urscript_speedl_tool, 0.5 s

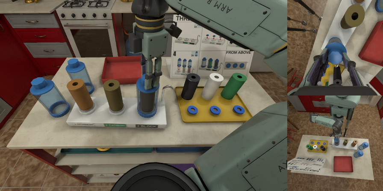R 14 265 314, 0 100 0, -41 0 91, 40. Base. Head 13 48. Camera 472, 0 74 67, 100 0 0

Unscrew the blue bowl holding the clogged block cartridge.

speedl(in_tool([0.000, 0.000, -0.001, 0.00, 0.00, -2.05]), a=5)
rq_move(191)
set_base([0.000, 0.000, 0.000])
set_head([0.00, 0.00])
